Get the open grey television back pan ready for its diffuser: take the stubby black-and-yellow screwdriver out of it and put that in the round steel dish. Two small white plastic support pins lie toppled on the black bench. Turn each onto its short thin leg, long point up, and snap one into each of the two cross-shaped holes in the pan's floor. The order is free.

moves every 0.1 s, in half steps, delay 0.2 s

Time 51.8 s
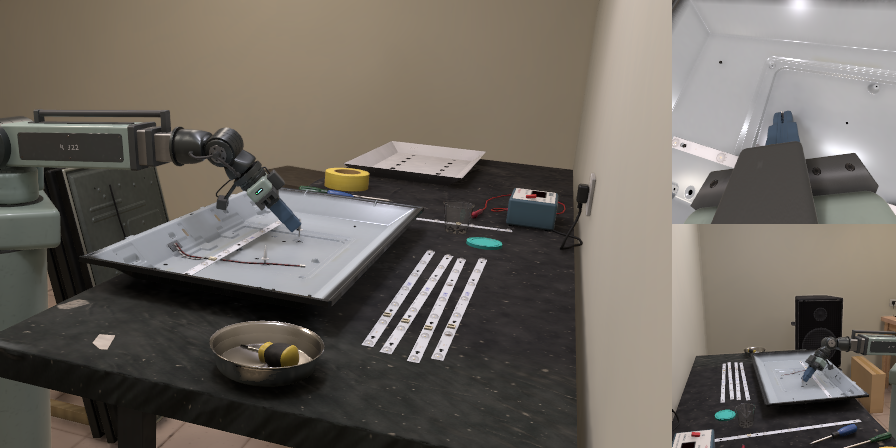C514 R487602631570571506508500400002e423563634

R500518500
R500520500
R501524502
R503526501
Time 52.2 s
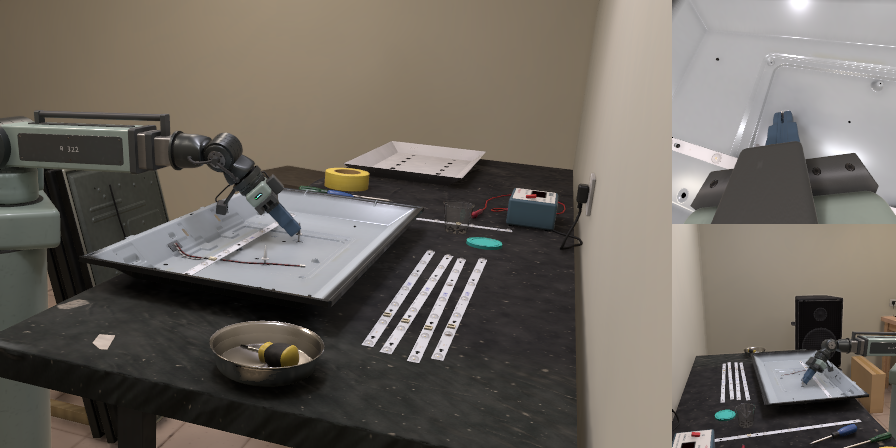C514 R487604631571570505508500400002e423565634

hold
hold
R500514500
R500508500
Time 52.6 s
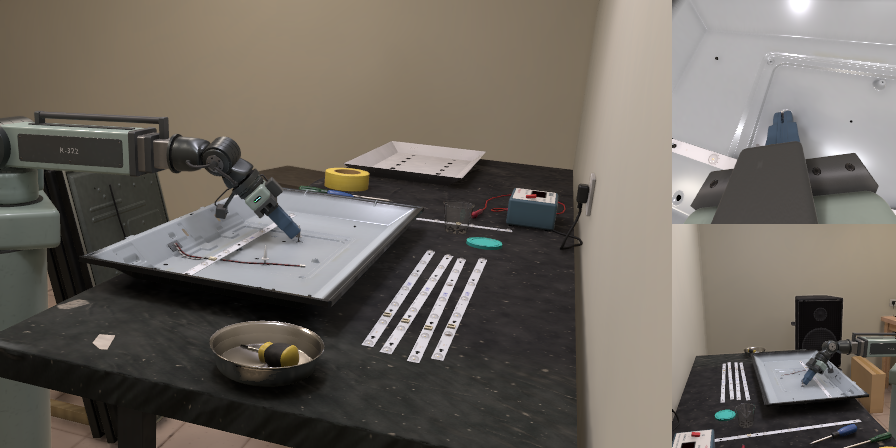C514 R487605631572569505508500400002e422567634

R500502500
R500498500
R500496500
hold
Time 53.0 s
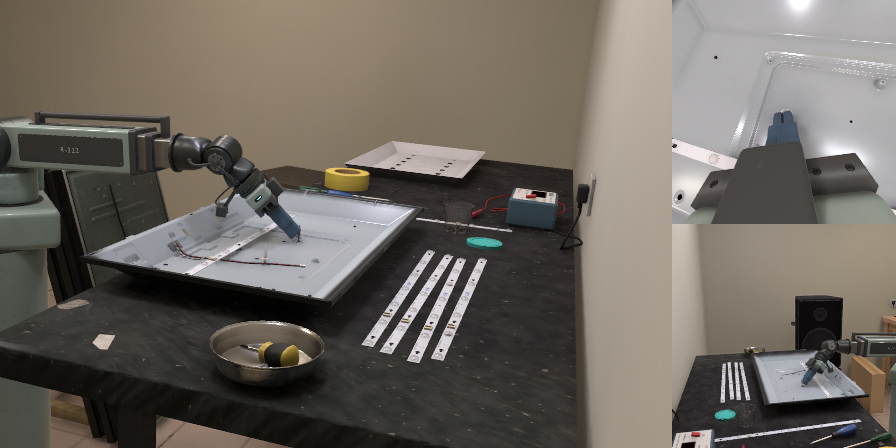C514 R487605631570571506508500400002e423566634

hold
R500500500500500500500
hold
hold
hold
R500500500500500500516
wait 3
